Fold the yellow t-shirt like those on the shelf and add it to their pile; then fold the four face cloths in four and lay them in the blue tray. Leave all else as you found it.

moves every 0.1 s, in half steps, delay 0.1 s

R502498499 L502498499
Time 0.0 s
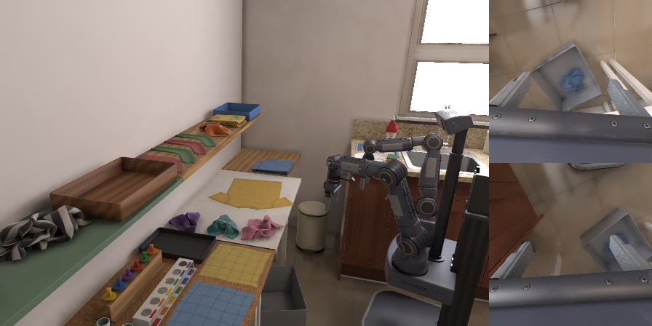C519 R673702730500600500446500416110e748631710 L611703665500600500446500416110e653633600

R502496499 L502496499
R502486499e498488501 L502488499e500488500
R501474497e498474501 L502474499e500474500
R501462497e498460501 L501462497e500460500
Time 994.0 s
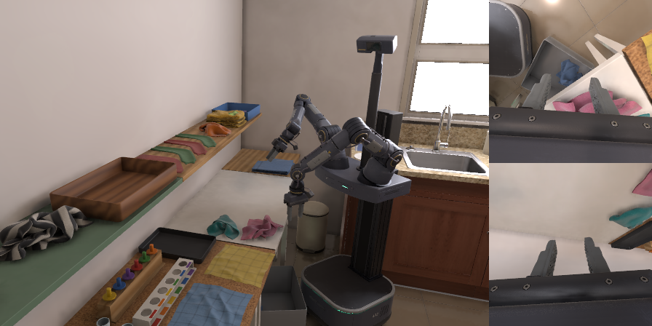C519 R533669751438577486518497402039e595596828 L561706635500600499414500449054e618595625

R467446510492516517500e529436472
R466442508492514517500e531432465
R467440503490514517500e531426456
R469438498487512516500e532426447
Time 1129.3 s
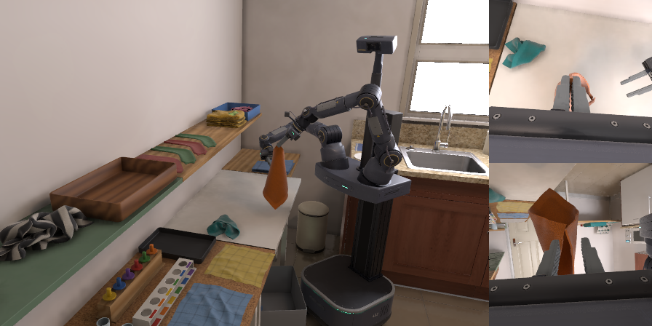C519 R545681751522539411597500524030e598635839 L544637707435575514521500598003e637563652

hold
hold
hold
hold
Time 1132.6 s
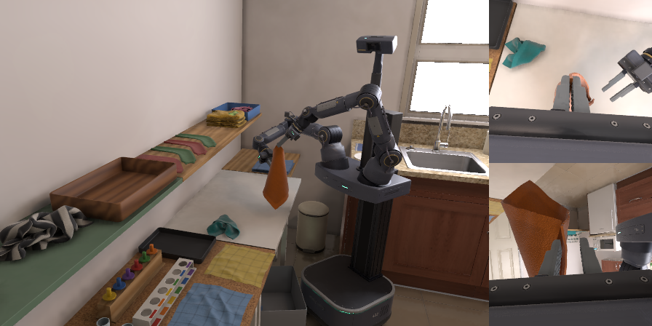C519 R548681734546545424585500552026e577634829 L544637707435575514521500598003e637563652

R524518466e488506492
R517512478
R512508482
R513508484 L502498499
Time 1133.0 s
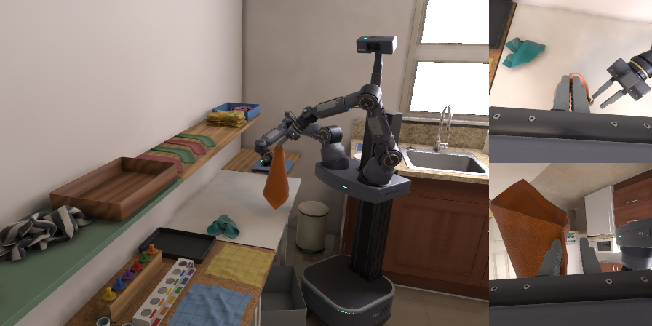C519 R552684727547545424585500552026e575636828 L544637707435575514521500598003e637563652

R513508484
R513508484
R512508482e491498493
R511506485e491492493
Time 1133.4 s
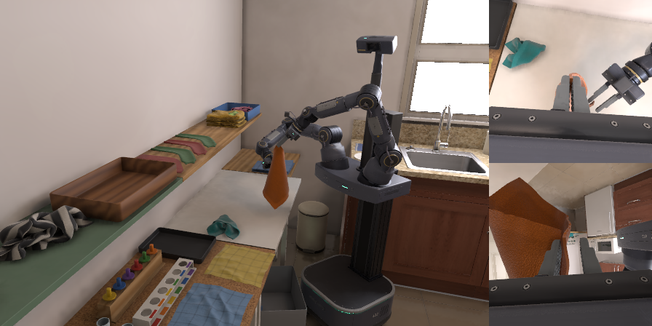C519 R554686724547545424585500552026e574637827 L544637707435575514521500598003e637563652

R509504490e494492496
hold
hold
hold
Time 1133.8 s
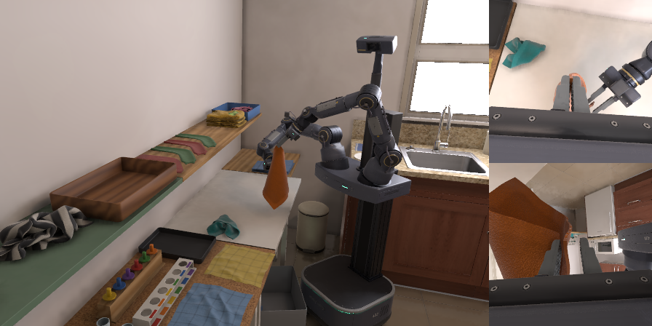C519 R555687723547545424585500552026e573636826 L544637707435575514521500598003e637563652

hold
hold
hold
hold
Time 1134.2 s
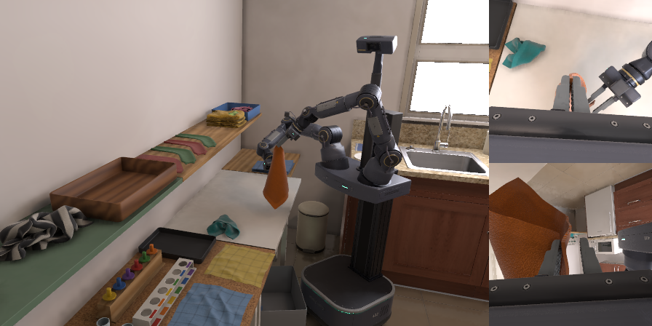C519 R555687723547545424585500552026e573636826 L544637707435575514521500598003e637563652

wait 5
R502498499500500500474
hold
hold
hold
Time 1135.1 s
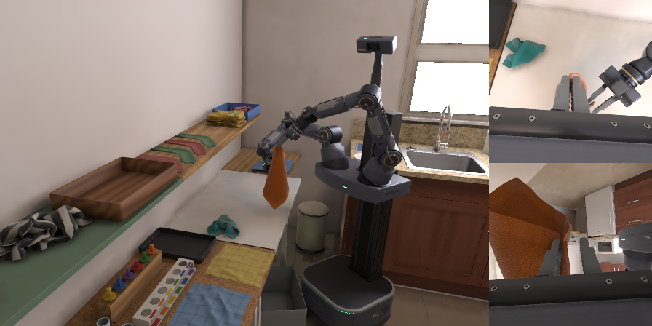C519 R555687723547545424585500552015e573636826 L544637707435575514521500598003e637563652

hold
hold
hold
hold
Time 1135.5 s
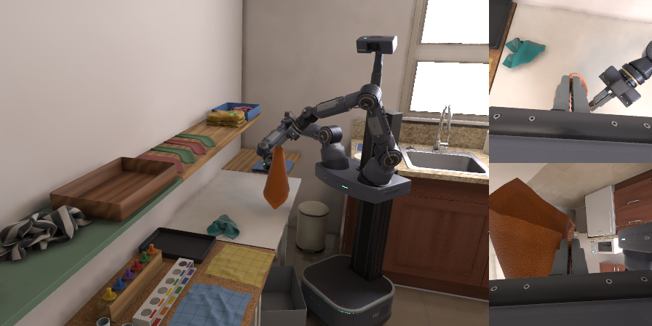C519 R555687723547545424585500552003e573636826 L544637707435575514521500598003e637563652

hold
R509496505503502503500 L507500497499492498500
R515492511507506506500 L513500495500484496500
R519490514509510507500 L516500496499480494500
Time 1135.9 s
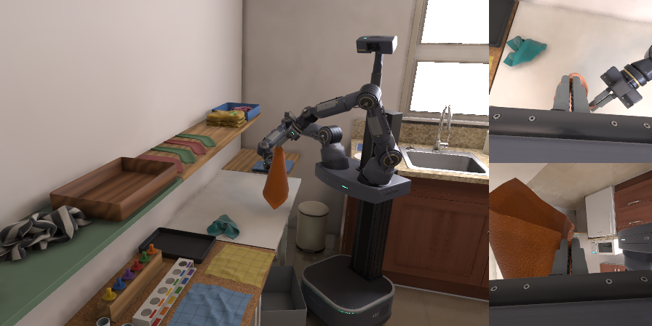C519 R556686724545548424586500551003e575633827 L544637707435576510516500599003e637562653

R520490516511510506500 L516500496499480494500
R517488519514512507500 L515502494499472492500
R515484526517514508500 L515504489500464489500
R513482531519516509500 L516504491500460489500
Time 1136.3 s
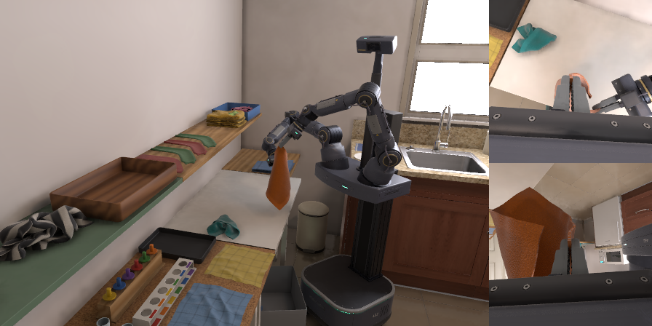C519 R559684729534558426591500542003e582623831 L547638705440580496493500600003e637562658

R510482533519516509500 L514504492502460488500
R507484532518516507500 L515506494502460488500
R503484532518514507500 L514508492502460488500
R500484530520508507500 L513508495502460490500
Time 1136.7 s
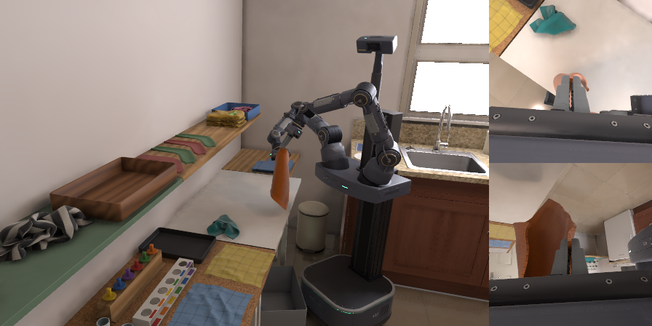C519 R560681735524568431594500533003e590609832 L549639704449584483469500595003e634562664

R496482532520502507500 L513508495504460490500
R495482530520500507500 L516512496507460491500
R494484531521500508500 L516512496507460491500
R493484529521500508500 L514514498507462491500
